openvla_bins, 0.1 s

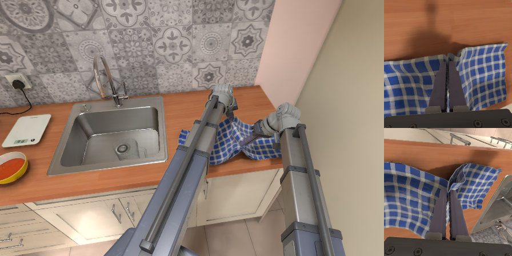R 220 68 875, -44 49 76, -89 -13 -43, 4. L 189 -51 992, 30 36 88, 94 -26 -21, 3. Camera 1701, 0 -70 -72

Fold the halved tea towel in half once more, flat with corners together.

128 122 122 128 128 128 22 128 122 122 128 128 128 0
